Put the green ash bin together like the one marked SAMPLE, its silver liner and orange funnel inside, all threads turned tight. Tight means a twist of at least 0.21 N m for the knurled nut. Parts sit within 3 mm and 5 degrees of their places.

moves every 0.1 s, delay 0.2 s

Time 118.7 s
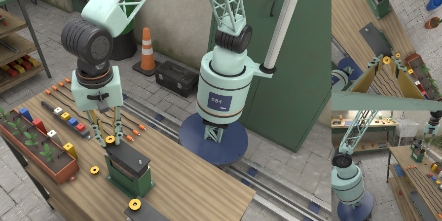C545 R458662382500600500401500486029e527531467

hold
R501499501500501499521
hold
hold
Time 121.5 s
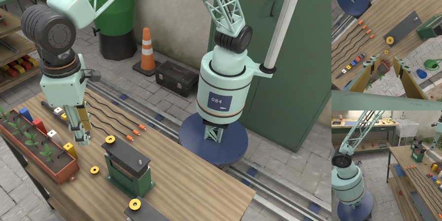C545 R439655382500600500514500401050e517537465

R498550500
R499556500
R500554499
R501548500500500500500
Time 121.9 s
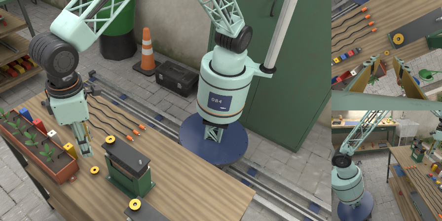C545 R437674382500600500531500405050e512542462

R501538501
R500530500
R500518500
R500511500
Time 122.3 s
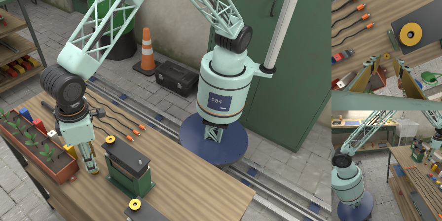C545 R438695382501600501531500405050e506550455

R501505501
R500501500
hold
R500500500
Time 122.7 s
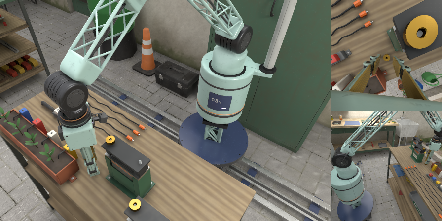C545 R438698382500600500531500405050e506551455

R500502500
R500511500
R500520500
R500519500
R500512500
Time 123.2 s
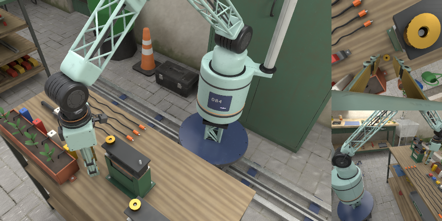C545 R438701382500600500531500405050e505553453

R500506500
hold
hold
hold
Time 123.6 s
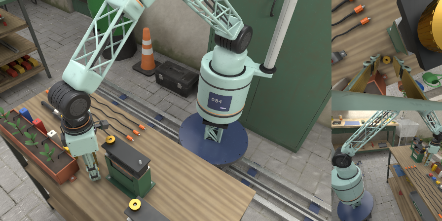C545 R438706382501600500531500405050e504554452

R500500500500500500466
hold
hold
hold
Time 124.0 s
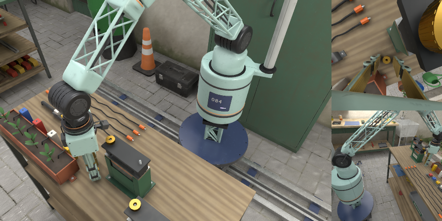C545 R438706382500600500531500405049e504554453

hold
hold
hold
hold
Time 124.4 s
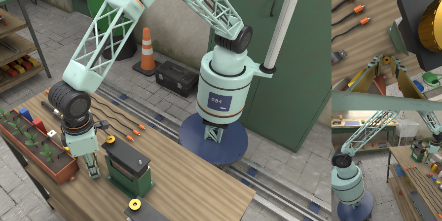C545 R438706382500600500531500405029e504554453

R500486500
R500471500
R500454500
R500445500
R501437500
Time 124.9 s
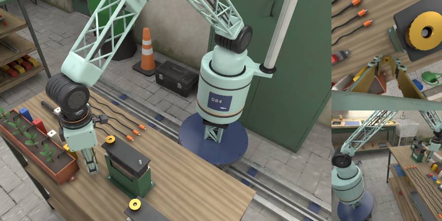C545 R438697382500600500531500405029e506551454

R500436500
R501442499501499500500
R504448498501495500500
R511459495501484499500
